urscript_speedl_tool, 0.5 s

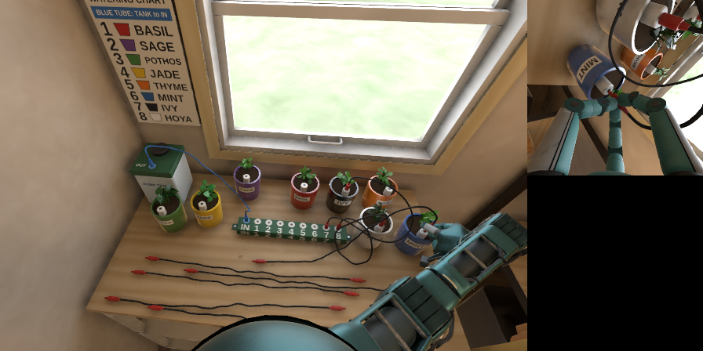R 484 655 370, 8 67 74, 3 -75 67, 2, tips 0 -5 146, 11 6 150, -9 5 150. Base. Head 6 48. Camera 818, 0 75 66, 100 0 0

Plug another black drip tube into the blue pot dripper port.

speedl(in_tool([0.002, -0.014, 0.012, -0.01, 0.00, 0.00]), a=5)
rq_move(214)
set_thumb([0.000, 0.000, 0.000])
set_index([0.000, 0.000, 0.000])
set_middle([0.000, 0.000, 0.000])
set_base([0.000, 0.000, 0.000])
set_head([0.00, 0.00])
